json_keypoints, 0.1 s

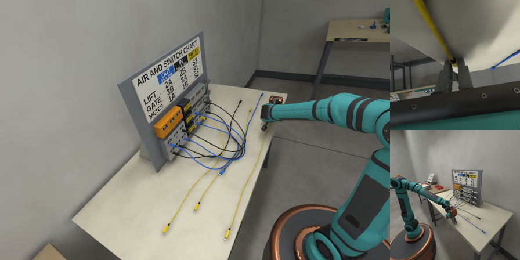R 356 -570 15, -13 -74 -65, 98 -18 0, 12. Camera 409 413 756, 34 -68 -65, -93 -34 -13
{"arm": {"points": [372.2, -481.0, 93.9, 340.7, -567.6, 15.4, 371.7, -573.1, 15.4]}}

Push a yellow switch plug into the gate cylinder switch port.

{"arm": {"points": [373.4, -480.2, 110.8, 348.8, -568.1, 32.3, 368.9, -571.4, 32.2]}}
